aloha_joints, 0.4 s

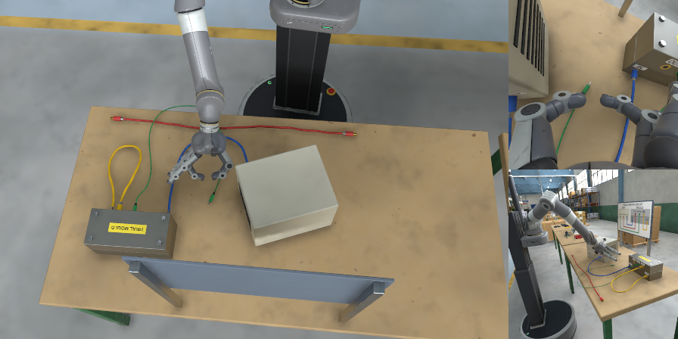R joints 62 62 43 109 32 -16 -5, 686 -218 956, 65 3 -76, 30 -93 21, 22, tips 0 -24 158, 30 124 157, 0 21 160, -30 119 162. Torso joints 918. Base. Camera 1247 93 2408, -39 -10 -91, -19 98 -3
[1.085, 1.089, 0.747, 1.896, 0.558, -0.280, -0.096, 0.14, 0.000, -0.024, 0.158, 0.030, 0.124, 0.157, 0.000, 0.021, 0.160, -0.030, 0.119, 0.162, 0.918, 0.000, 0.000, 0.000]

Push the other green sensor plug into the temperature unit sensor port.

[1.101, 1.271, 0.782, 1.786, 0.491, -0.271, -0.086, 0.14, 0.000, -0.024, 0.158, 0.030, 0.125, 0.157, 0.000, 0.022, 0.160, -0.030, 0.122, 0.159, 0.918, 0.000, 0.000, -0.001]
